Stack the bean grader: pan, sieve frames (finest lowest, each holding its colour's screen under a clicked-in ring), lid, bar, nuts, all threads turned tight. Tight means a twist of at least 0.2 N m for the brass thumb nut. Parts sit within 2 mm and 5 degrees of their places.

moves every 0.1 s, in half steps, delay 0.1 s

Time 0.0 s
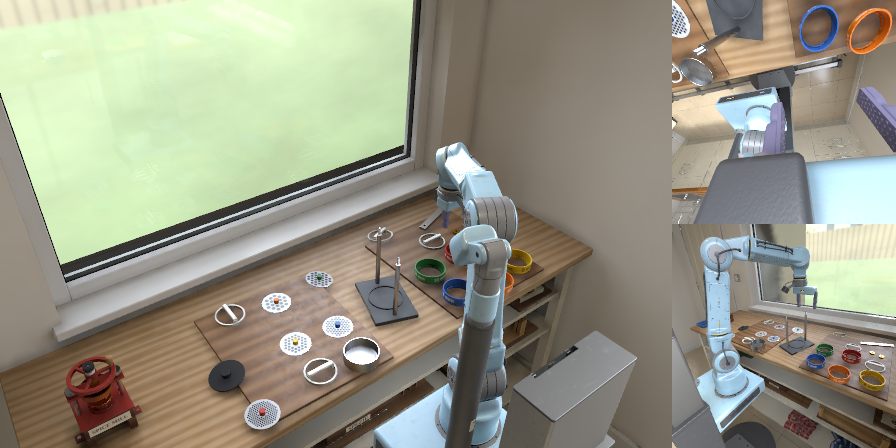C534 R581732585500600500581499558072e585673503

hold
R492508493500502500500
R478518483500506500460
R459534469500508500460
R444548458500512500460
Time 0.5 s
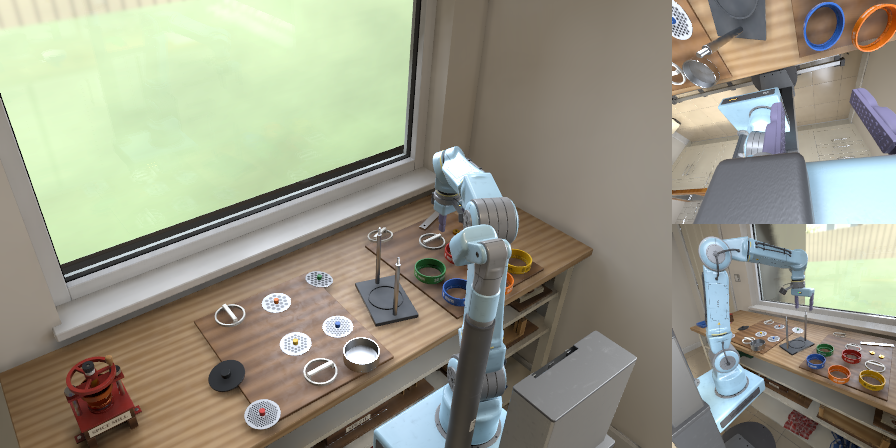C534 R578734582500600500583500555060e585672502

R434558448500516500465
R431558445500516500500
R432558448500514500500
R434558448500516500500
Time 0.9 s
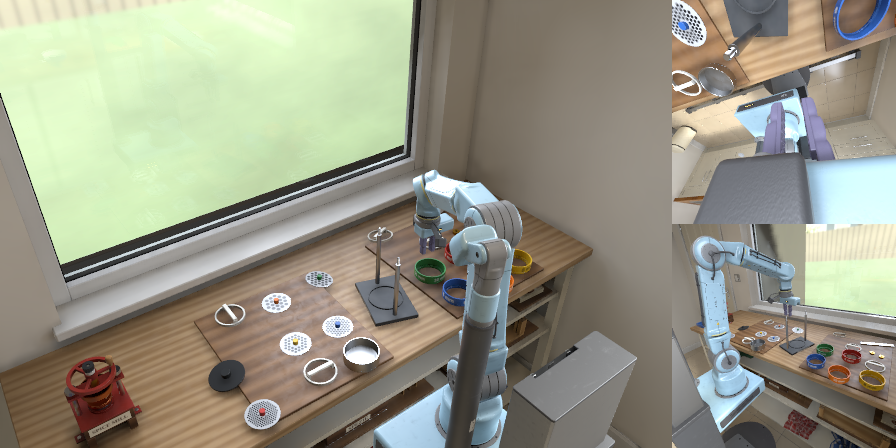C534 R563747571500600501589500546019e585672496

R432558448500516500500
R432556448500516500500
R430560447498516499500
R434558448500516500500
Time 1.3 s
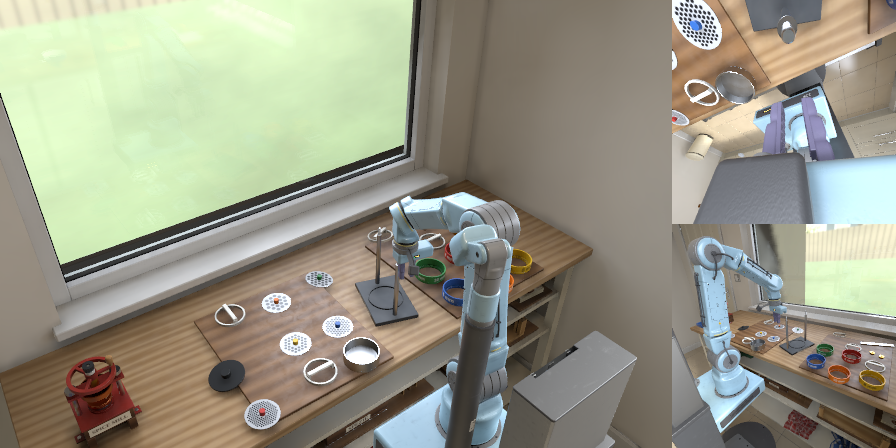C534 R548760560500600500594500535019e583672495

R434558448500516500500
R430560447500516500500
R432558450499514502500
R434556448499514502500
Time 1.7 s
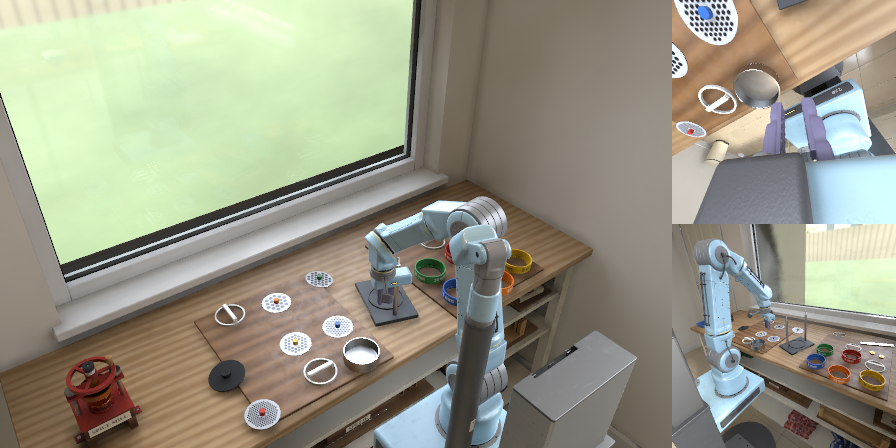C534 R533773549501600500597499524019e577673499

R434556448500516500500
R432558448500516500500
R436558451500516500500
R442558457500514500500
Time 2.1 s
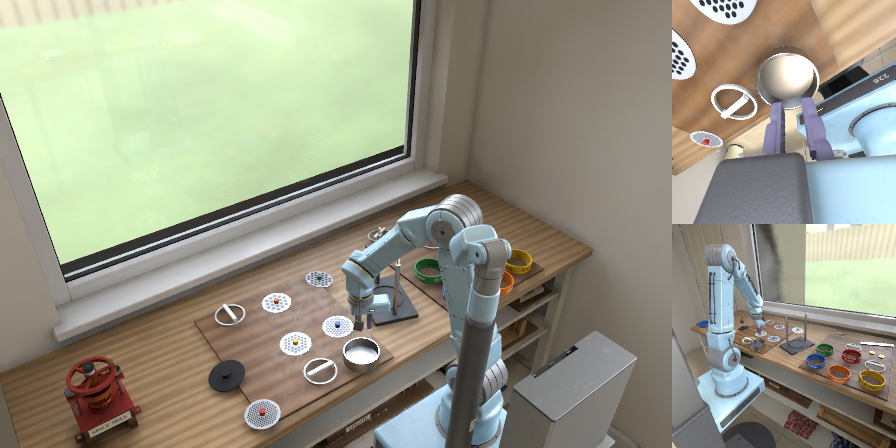C534 R518786537500600500599500513019e567675505

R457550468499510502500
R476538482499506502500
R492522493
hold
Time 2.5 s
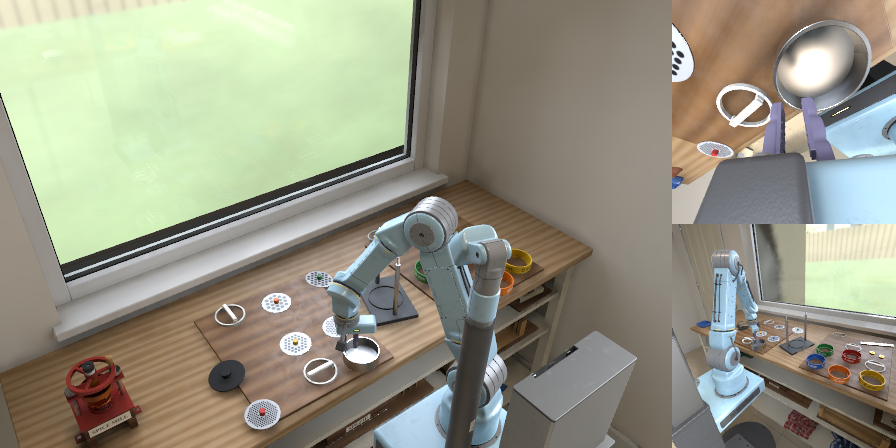C534 R510796531500600500600500506019e555679510

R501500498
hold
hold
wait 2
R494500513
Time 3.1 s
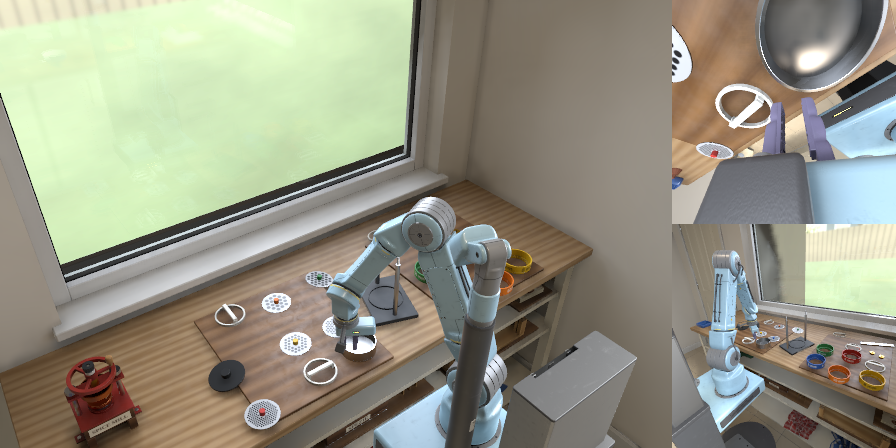C534 R509796531500600500600500506019e554680510

R490502526
R486506540
R482508545
R484508537
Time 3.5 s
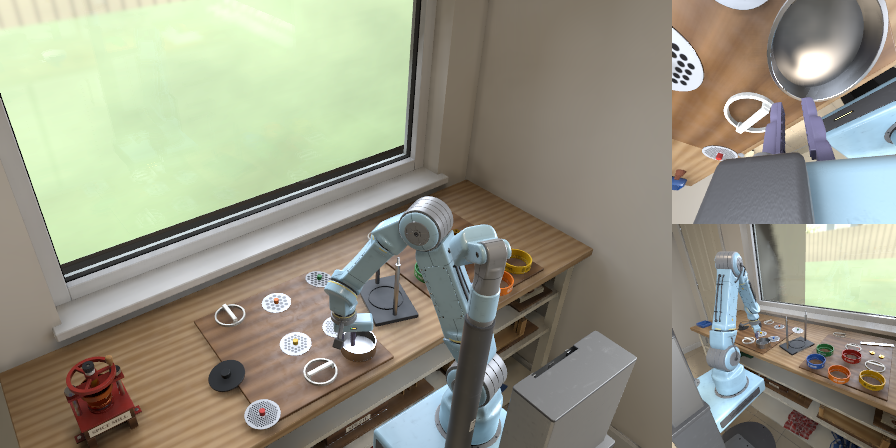C534 R508797536500600500600500506019e553681513

R492506520
R495502509
hold
R500500500
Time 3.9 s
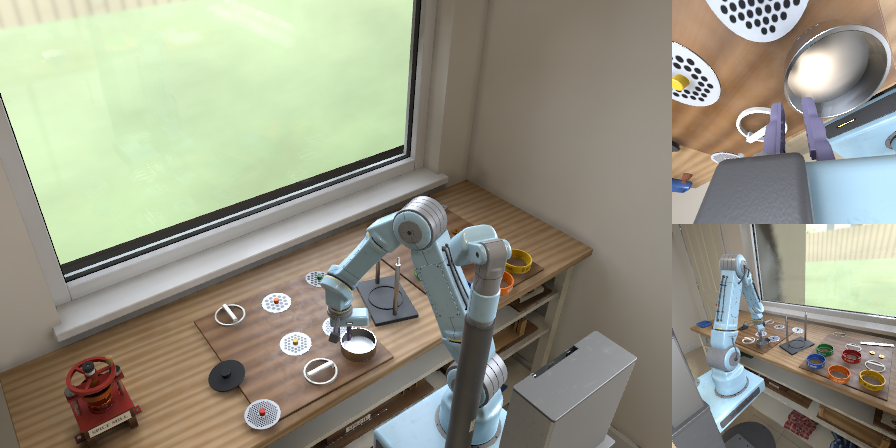C534 R505798542500600500600500506019e551683517

hold
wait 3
R500508506501500498500
R501518511
R500528508
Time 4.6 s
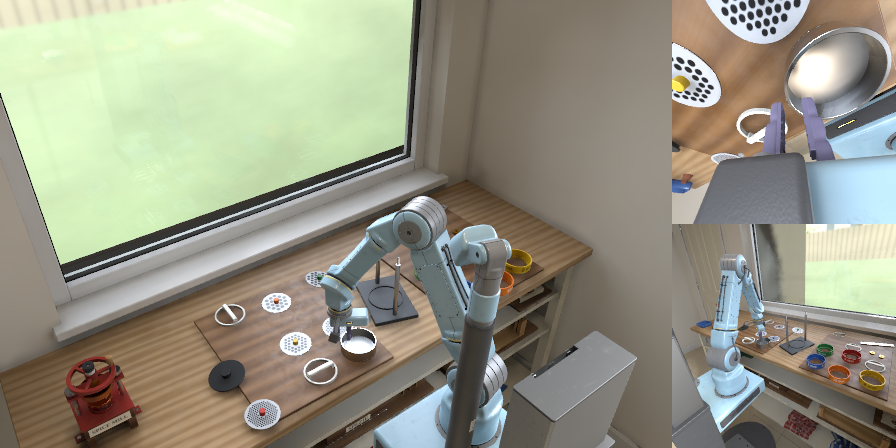C534 R505799542500600500600500506019e550683517

R499532502
R500528500
R500520500500500500482
R502510499
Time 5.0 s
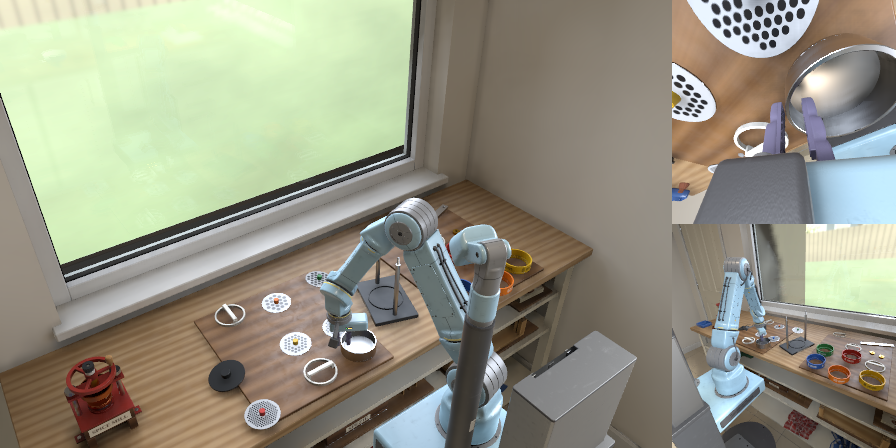C534 R505805543501600500600499506019e546686520

R504502499
hold
hold
R500500500
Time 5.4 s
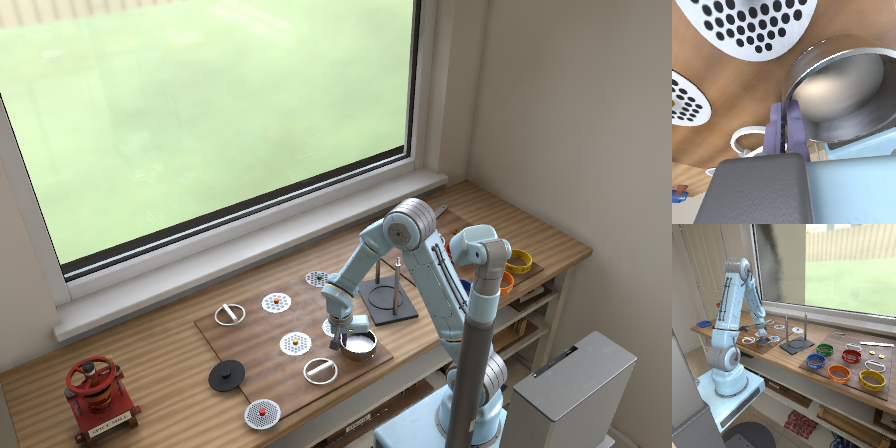C534 R506806543500600500600500506004e546687521

hold
R500496500
R500480500
R501460504
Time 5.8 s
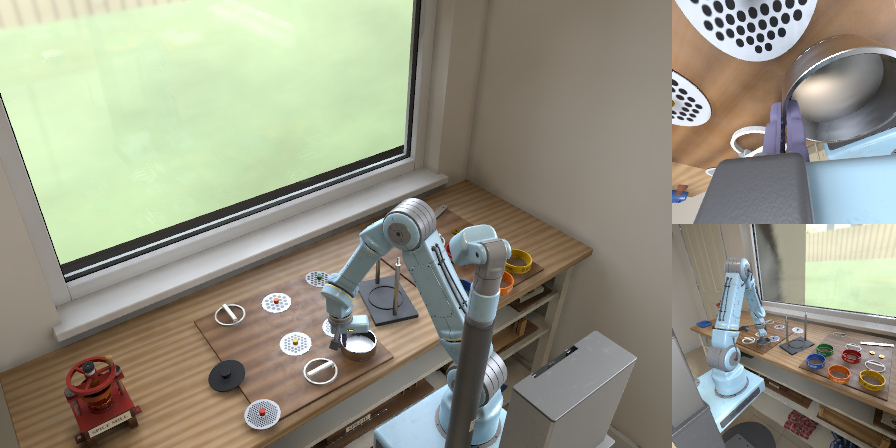C534 R506806543500600500600500506003e546687521

R498436514
R494414525
R493408538
R490410545
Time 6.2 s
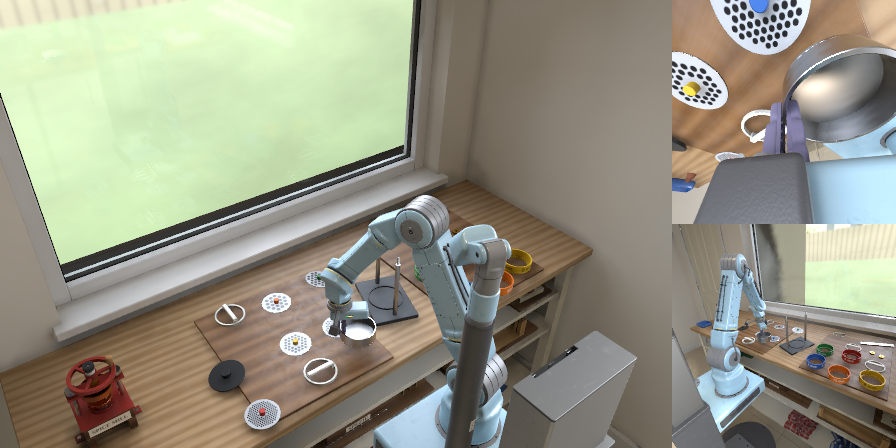C534 R505793546500600500600500506003e553682516

R489412549
R490412547
R489412549
R490414547
